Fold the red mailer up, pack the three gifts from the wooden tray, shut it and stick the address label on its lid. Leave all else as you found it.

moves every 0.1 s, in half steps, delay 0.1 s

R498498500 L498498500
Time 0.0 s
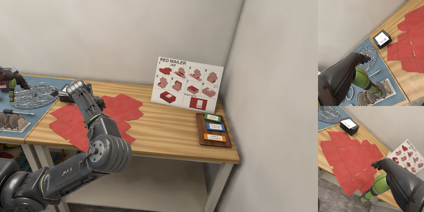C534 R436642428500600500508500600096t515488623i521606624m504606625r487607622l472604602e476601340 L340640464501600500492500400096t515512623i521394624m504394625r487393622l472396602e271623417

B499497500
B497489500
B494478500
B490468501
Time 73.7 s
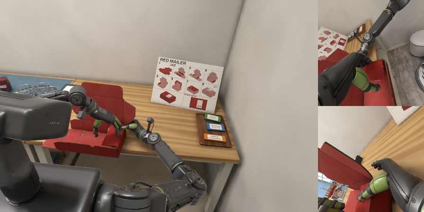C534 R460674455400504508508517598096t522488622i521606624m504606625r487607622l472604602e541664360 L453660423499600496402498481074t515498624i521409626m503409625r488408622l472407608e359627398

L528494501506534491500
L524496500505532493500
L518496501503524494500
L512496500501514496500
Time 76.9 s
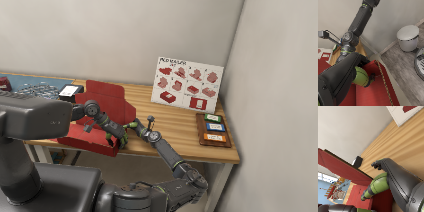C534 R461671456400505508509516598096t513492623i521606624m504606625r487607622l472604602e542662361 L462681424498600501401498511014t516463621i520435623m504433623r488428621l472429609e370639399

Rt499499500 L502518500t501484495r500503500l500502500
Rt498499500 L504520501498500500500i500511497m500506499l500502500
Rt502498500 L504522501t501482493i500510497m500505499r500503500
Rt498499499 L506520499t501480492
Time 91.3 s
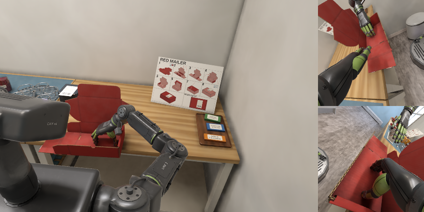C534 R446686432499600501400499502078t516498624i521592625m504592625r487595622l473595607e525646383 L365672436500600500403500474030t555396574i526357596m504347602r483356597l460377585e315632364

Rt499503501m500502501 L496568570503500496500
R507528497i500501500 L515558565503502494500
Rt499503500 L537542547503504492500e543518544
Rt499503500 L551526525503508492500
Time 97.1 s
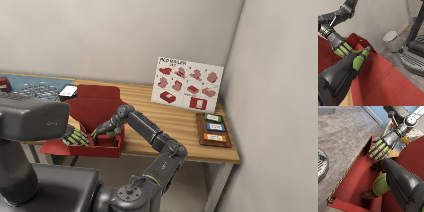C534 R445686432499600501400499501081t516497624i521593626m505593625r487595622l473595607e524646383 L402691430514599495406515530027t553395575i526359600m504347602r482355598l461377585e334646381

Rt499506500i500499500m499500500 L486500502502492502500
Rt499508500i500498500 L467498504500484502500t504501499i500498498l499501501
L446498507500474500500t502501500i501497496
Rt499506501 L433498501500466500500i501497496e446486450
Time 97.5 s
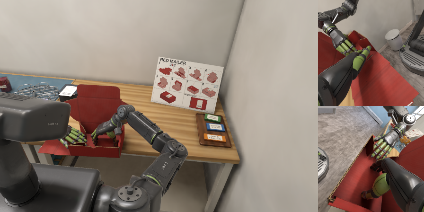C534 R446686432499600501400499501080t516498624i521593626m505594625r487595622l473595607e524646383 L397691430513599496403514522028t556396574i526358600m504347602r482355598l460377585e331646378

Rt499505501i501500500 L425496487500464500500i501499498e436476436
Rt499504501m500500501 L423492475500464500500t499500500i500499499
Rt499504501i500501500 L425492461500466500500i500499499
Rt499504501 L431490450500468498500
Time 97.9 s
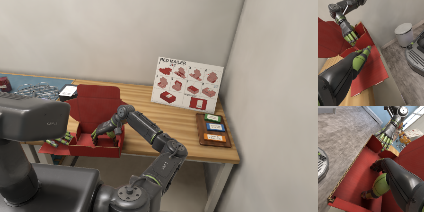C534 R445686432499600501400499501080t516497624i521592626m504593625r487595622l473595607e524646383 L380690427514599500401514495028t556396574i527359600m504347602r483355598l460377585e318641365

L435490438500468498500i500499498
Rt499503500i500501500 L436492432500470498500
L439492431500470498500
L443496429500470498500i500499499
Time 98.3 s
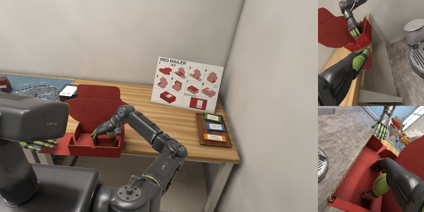C534 R445686432499600501400499501081t516497624i521593626m504593625r487595622l473595607e525646383 L366688413515599505405516472028t556396574i526359601m504347602r483355598l460377585e306632344

Rt499503501 L454504427501472496500i500499499
L468518428501474496500
L486538429501478496500i500498497
L502554440501482496500i500499498
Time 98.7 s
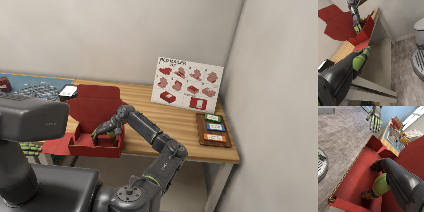C534 R445686432499600501400499502081t516497624i521594626m504593625r487595622l473595607e525646383 L356691397516598509413518453028t556396574i526359600m504347602r483355598l460377585e303615324

L514564464500484498500
L521562493500488500500i500499499
L526546529500492500500i500499499
L525522555500494500500
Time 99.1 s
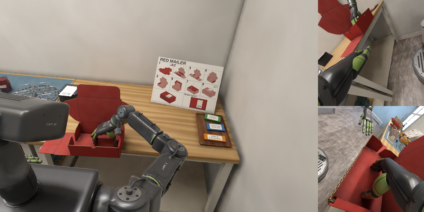C534 R445686431499600501400499502081t515497624i521594626m504593625r487595622l473595607e525646383 L359704391517598511419520445028t556396574i526360601m504347602r483355598l460377585e303615322

L520498564i500498498
L514474559500502500500i500497496
L504450545500510500500
L498434534500516500500i500499499
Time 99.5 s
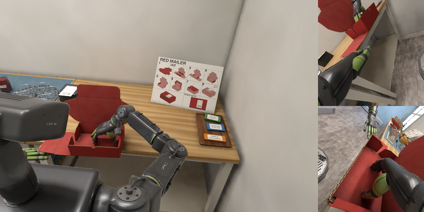C534 R445686432499600501400499502081t516497624i521594626m504593625r487595622l473595607e525646383 L363702404517598511420520444029t556396574i526358599m505347602r483355598l460377585e303622330

L501426533500522500500i500500499
L508424534500526500500
L518428538500528500500i501499498m499499499
L527434541500530500500
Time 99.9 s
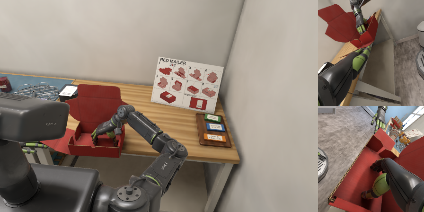C534 R445686432499600501400499502081t516497624i521594626m504593625r487595622l473595607e525646383 L363687410519598509411521459028t556396574i526359599m505348603r483355598l460377585e303623332

L537440545498532500500m499498498
L547446547498534500500i500498498e525534581
L557456546500532500500i500499499m499497497
L564464541500530500500m499497497
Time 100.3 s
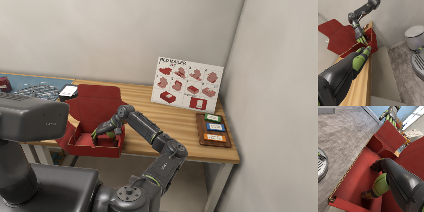C534 R445686432499600501400499502081t516497624i521594626m504593625r487595622l473595607e525646383 L371674419520598503404520482029t556396574i527356596m504348603r483355598l460377585e307631346

L567474534500526500500m500497496
L567484526500520500500
L565496513500510500500m500499498
L560510506
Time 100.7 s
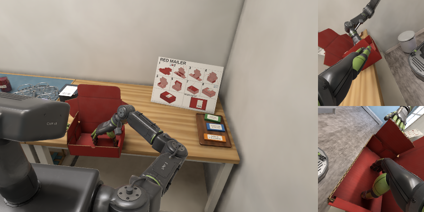C534 R445686432499600501400499502081t516497624i521594626m504594625r487595622l473595607e525646383 L385669425521598500402521499029t556396574i527356596m504347603r483355598l460377585e315636363

L555524501500500500500
L547536500
L535542500m500496494
L522538500m500497494
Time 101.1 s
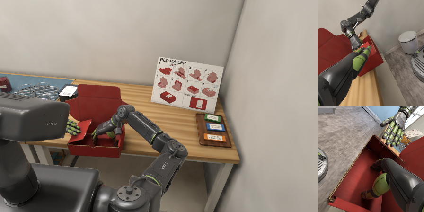C534 R445686432499600501400499502081t516497624i521594626m504593625r487595622l473595607e525646383 L395675425521598500402521499030t556396574i527356596m504347603r483355598l460377585e319639368

L512524500m500498496
L506510501m500498496
L502504500m500498495
Lm500498495
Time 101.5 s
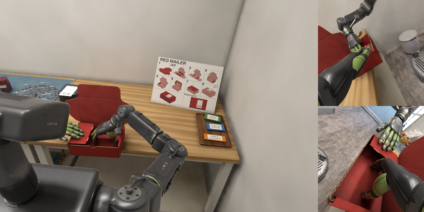C534 R445686432499600501400499502081t516497624i521594626m504594625r487595622l473595607e525646383 L397679425521598500402521499030t556396574i527356596m504346601r483355598l460377585e320641369

Lm501497493
Lm501497493
Lm501497493
Lm500501502
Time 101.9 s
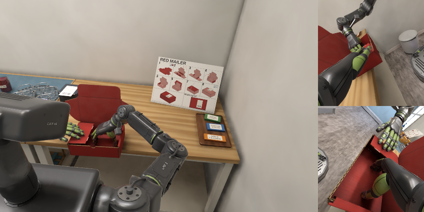C534 R445686432499600501400499502081t516497624i521594626m504594625r487595622l473595607e525646383 L397679425521598500402521499032t556396574i527356596m505343595r482355596l460377585e320642369

L500492502i499501501m500503505
L494480501m500503506e494484499
L481464503m500503505r500501502
L467450504m500501502
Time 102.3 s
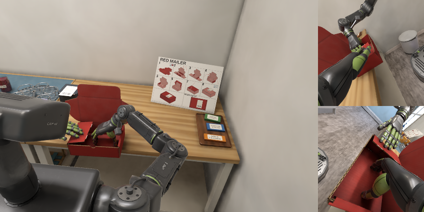C534 R445686432499600501400499502081t516497624i521594626m504594625r487595622l473595607e525646383 L396676425521598500402521499031t556396574i526357597m505343597r482355597l460377585e320640368

L452448506m500503504r500500501
L440456508i501500500m499503504r500500499
L431464511m499503504r500498498
L427468512
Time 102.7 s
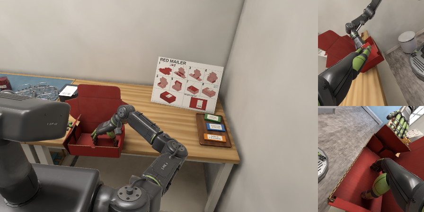C534 R445686432499600501400499502081t516497624i521594626m504594625r487595622l473595607e525646383 L384666426521598500402521500029t556396574i527357597m504347602r483356599l460377585e317636366

L432470521500500498500m500500499r500498497
L442474533499500496500m500499498r500498498
L459480536499500496500
L476486532499500496500r500499498e513492520
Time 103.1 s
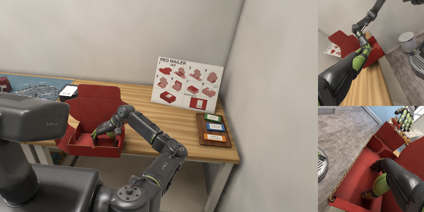C534 R445686432499600501400499502081t516497624i521594626m504593625r487595622l473595607e525646383 L370660431524597500403524500029t556396574i527357597m504347602r483356599l460377585e316634365

L490492523501500496500r500498498
hold
Lr500499498
Lr499498498
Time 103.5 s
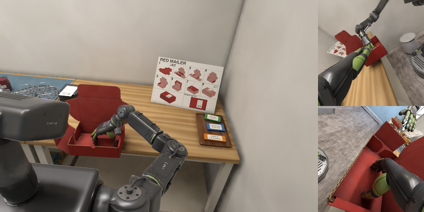C534 R445686432499600501400499502081t516497624i521594626m504593625r487595622l473595607e525646383 L367659435526596500404526500029t556396574i527357597m504347602r483355598l460377585e318633368

Lr499497496
Lt506503502i499502503m500501501
Lt521524515i497511512m500509508r500499499l501500500
Lt519553534i496520519m500521516r502513513l503504505
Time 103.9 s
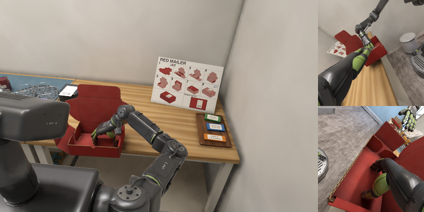C534 R445686432499600501400499501081t516497624i521594626m504593625r487595622l473595607e525646383 L367659435526597500403526500030t559398575i527358598m504348603r482354596l460377585e317633368

Lt493580545i495529521m500532518r504521518l507510511
Lt448591536i497527516m500531513r504530519l509513513
Lt447566518i498517509m500525508r503522512l508513511
Lt460532504m500515504r502516507l505508506
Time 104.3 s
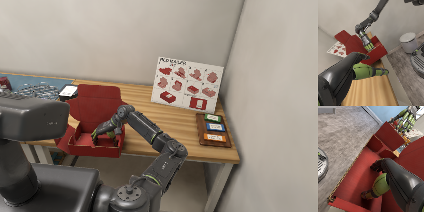C534 R445686432499600501400499501081t516497624i521594626m504593625r487595622l473595607e525646383 L367659435526597500403526500086t545488625i521392623m504383623r486380617l468388597e317633368

Lt482515497m500507502r501510504l502505503
Lt491507498l501502502
Ll501501501
Lt498497501i500505502m500504500r500504500l501503502
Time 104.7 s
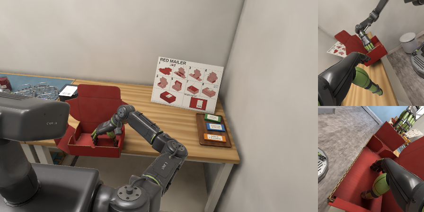C534 R445686432499600501400499501081t516497624i521594626m504593625r487595622l473595607e525646383 L367659435526597500403526500096t516511623i521394624m504393625r487393622l471395602e317633368

L508504501t499494502i500507502m500502500r500505500l501504502
L516512503t500498501i500504501m500502500r500501500l500501501
L530524503500502502500t500494501i500504501m500502500r500502500l500501501
L540532503t500486502i500507501m500505500r500506500l500504502
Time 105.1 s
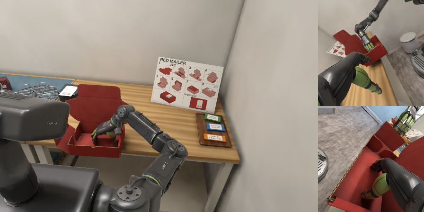C534 R445686432499600501400499501081t516497624i521594626m504593625r487595622l473595607e525646383 L369661435526597500403526500095t515508624i521400626m504396625r487396622l472398603e318633368

L546530504500502500500t500493500i500507500m500508500r500508500l500504502
L546524504500502498500t500499499i500507499m500512500r500510500l500505502
L544512501501500496500t500503499i500499499m500505500r500504500l500504502
L545502499499500494500t500499499i500502499m500505500r500504500
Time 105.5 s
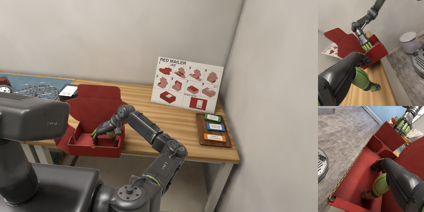C534 R445686432499600501400499501081t516497624i521594626m504594625r487595622l473595607e525646383 L379667436526596499404526501077t515500625i521409626m504406625r488406622l473406607e320637370

L543498499499500494500t500496500i500501500m500501500
L542498501501500494500t500485501i500508501m500504500
L544496501501500494500t501473499i500514500m500508499e507502507
L544496501t501479499i500512500r500507500l500504501
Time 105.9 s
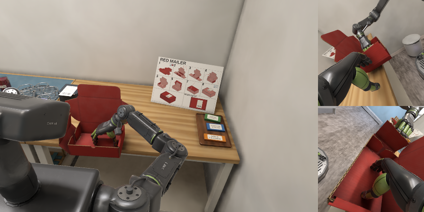C534 R445686432499600501400499501081t516497624i521594626m504593625r487595622l473595607e525646383 L388667436531595500405531501065t515491625i521413626m504410625r488408622l472407608e322639372

L543500499499500496500t501480496i500513498m500509499r500509500l500508501
L543504499499500494500t499512500i500497500m500503501l500504501
L545506499l500502500
L544508501500500498500l500501500
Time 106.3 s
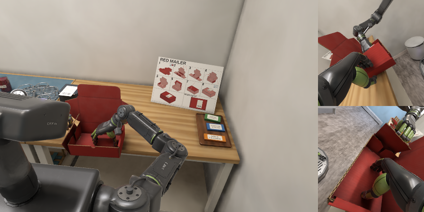C534 R445686432499600501400499501081t516497624i521594626m504593625r487595622l473595607e525646383 L397667435535594499406535501042t516478624i521422625m504419625r488417622l472413609e324640374

L545512499500500498500i500497500
L543516499501500496500t500498500i500502500m500503500r500503500l500503500
L540518501t500494500m500502500l500504500
L540518501t501486499i500505500m500502500
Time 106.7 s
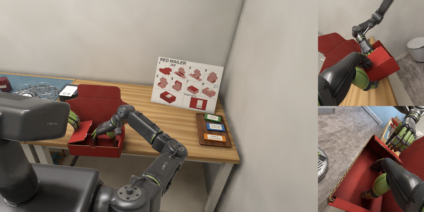C534 R445686432499600501400499501082t516497624i521594626m504593625r487595622l473595607e525646383 L406669435537593499407537501051t515487625i521420626m504423625r488419622l472416609e327642376

L536520500t500499500i500501500m500498501e512504510
L533522499t500502500i500501500r500502500l500501500
L524524500499500506500m499500501
L516526499500500512500
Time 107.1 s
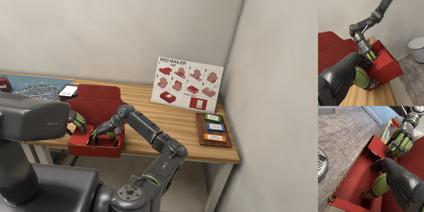C534 R445686432499600501400499502081t516497624i521594626m504594625r487595622l473595607e525646383 L413672435537593499407537501046t515483624i521422626m504421625r488421622l472419609e330644379

L510528502501500516500
L508530501501500518500t500497500m500501500r500504500l500503500
L504530501499500520500t500492499i500505499m501502499r500506500l500506500
L502528500499500518500
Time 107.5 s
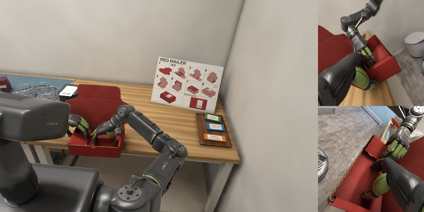C534 R445686432499600501400499502081t516497624i521594626m504594625r487595622l473595607e524646383 L415678435526597499403526501047t515483624i521422626m504422625r488424622l472421609e333644381

L500524502502500514500m500503499r500502499l500504500
L500518500500500512500t501494499i500504500m500502500r500502499
L500512500500500512500t501493499i500504500m500502500l500502500
L498506502500500510500t501493499i500505500m500502500l500502500
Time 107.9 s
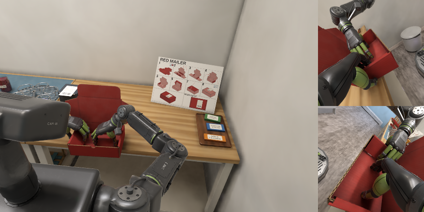C534 R445686432499600501400499502081t516497624i521594626m504593625r487595622l473595607e524646383 L414683435515599499401515501038t515478624i521426625m504425624r488427621l472426609e334643382

L498502502501500508500t500492499i500506499m500503500l500502500
L496502501501500508500t500492499i500507499m500503500l500502500
L496502501501500508500t500492499i500507499m500503500l500502500
L496500501499500508500t500492499i500508499m500504500r500501500l500503500
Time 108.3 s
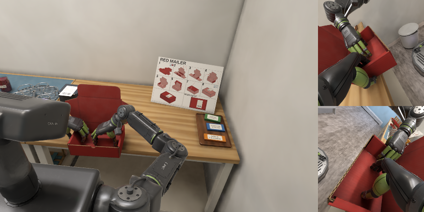C534 R445686432499600501400499502081t516497624i521594626m504593625r487595622l473595607e524646383 L412684435509600500400509501028t515472623i521430625m504428624r488428621l472429609e335642383

L498500500499500508500t500492498i499509498m500504499
L496502501501500508500t501491498i499512498m500506499l500503500
L494502501501500508500t501489497i499513497m500506499r500501500
L494502501501500508500t501489497
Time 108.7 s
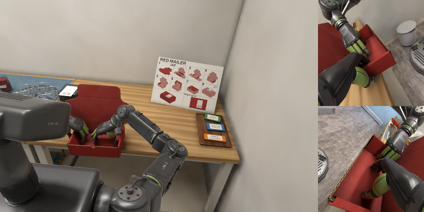C534 R445686432499600501400499502081t516497624i521594626m504594625r487595622l473595607e524646383 L412684435504600500400504501024t515469623i521430625m504430625r488429621l472432609e336640384

Rt499503500 L492504501499500508500t501488497i500513497m500506499r500501500
Lt501488496i500514496m500507498r500502500e498488502
L489502502t501487496i500515496
L489500502t501486495i500516496m500508498r500502500
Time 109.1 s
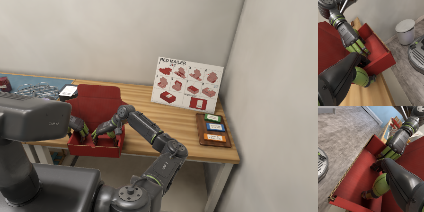C534 R446686432499600501400499501081t516498624i521594626m504595625r487595622l473595607e524646383 L412683435501600499400501502023t515468623i521430625m504430625r488430621l472433609e336639385

L489498502t501485495r500502500
L487496502t501484494i499517495r500503500
Lm501509497
Lt501483494i499520495m501511497r500504499l501503500
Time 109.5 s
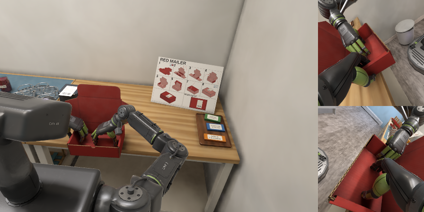C534 R446686432499600501400499501081t516498624i521594626m505595625r487595622l473595607e524646383 L411683435500600499400500502018t515464622i521432625m504431625r488431621l472433609e336638385

Lt502484494i500519495m501510497r500504499
Lm500509497l500503500
Lt502485494i500515495m500507498l500503500
Lt501486495m500505499r500501500l500503500
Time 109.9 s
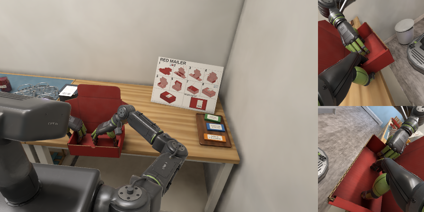C534 R446686432499600501400499501081t516497624i521594626m505594625r487595622l473595607e524646383 L410684435500600499400500501005t516459621i521440624m504439623r488435620l472436609e335638385

Lt501485494i499514495r500501500l500503500
L500494500m500506498l500503500
Lt502484494i499515495m500507498r500501500
L498494500i499516494l500502500
L496494501t502483493m500508497r500501500l501502499
Lt502482493i499517494m500509497l501503499
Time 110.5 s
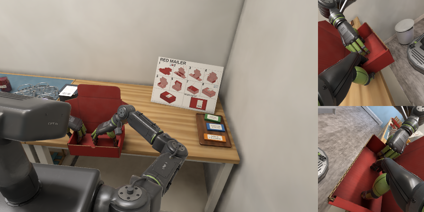C534 R446686432499600501400499501081t516498624i521594626m505594625r487595622l473595607e524646383 L410683435500600499400500502004t515459622i521440625m504439624r488437620l472440610e335638385

Lr500501500
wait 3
R507518497 L496498501
R507504497
R505478495
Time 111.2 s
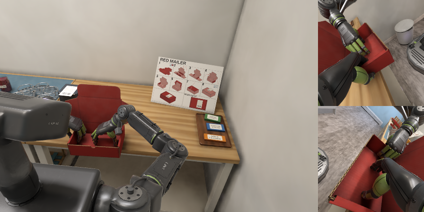C534 R446686432499600501400499501081t516499624i521594626m504595625r487595622l473595607e524646383 L410683435500600499400500502004t515459623i520440625m503440625r488438620l472440609e335638385

R501448494499502504500
R496420489500506502500t500499500i500501500 L501500496i500516493m501508496r500501500l500501500
R492416485500510500500e509454510
R494446487e505468507
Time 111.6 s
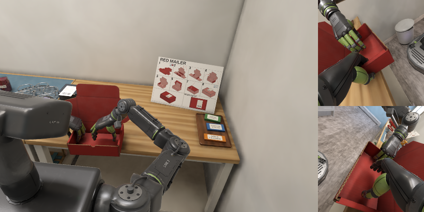C534 R445674431498600500400498504079t515500624i521594626m504594626r487595622l473595607e526643383 L409683436500600499400500501004t515460623i521441625m504441624r488438620l473441609e335638384

hold
hold
R493482495500512500500 L507498509500502500500
R482464489500522498500 L511498518502504500500
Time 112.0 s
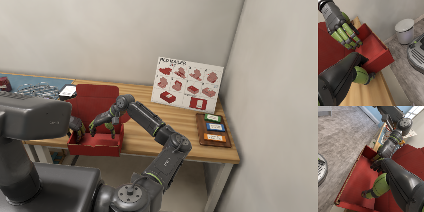C534 R445670429498600500400498508080t515500624i521594626m504594626r487595622l473595607e527639384 L409683436500600499400500501004t516460623i521441625m504441624r488439620l473442609e335638384

R478458488500526498500 L513498520502504500500
R477464490498528498500 L512498522502504500500
R473476491498530500500 L517498531500504500500
R468490495500532500500 L520498538500506500500
